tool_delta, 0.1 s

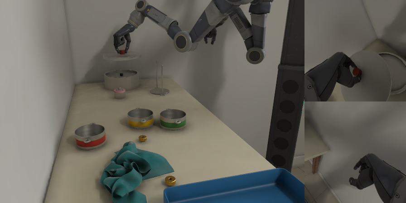R 334 180 1532, -2 100 3, -55 -4 83, 17, tips 15 25 124, 15 70 126, 6 43 74, -10 40 66, -21 39 59. L -161 190 1319, -3 100 -1, 98 3 18, 12, tips 16 -27 124, 15 -64 125, 7 -45 62, -10 -43 56, -22 -41 51. Base. Camera 404, -1 34 94, 100 3 0

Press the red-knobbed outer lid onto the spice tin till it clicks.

R500500500500500500499t500500500i500500500m500500500r500500500l500500500 L550495508500500510488t501480493i504520492m500501501r500501500l501500500 B500500500
